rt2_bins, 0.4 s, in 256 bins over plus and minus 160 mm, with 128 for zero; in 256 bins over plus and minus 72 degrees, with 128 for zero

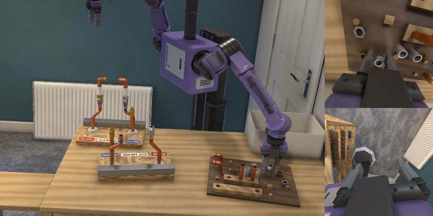R 421 -409 423, 0 0 -100, 0 -100 0, 94. L 78 720 46, 0 -1 -100, 80 -60 0, 37. Base. Camera 1100 1671 878, -44 -80 -41, -89 46 4

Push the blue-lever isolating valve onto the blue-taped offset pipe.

0 128 128 128 128 128 128 0 128 128 128 128 128 129 255 128 128 128
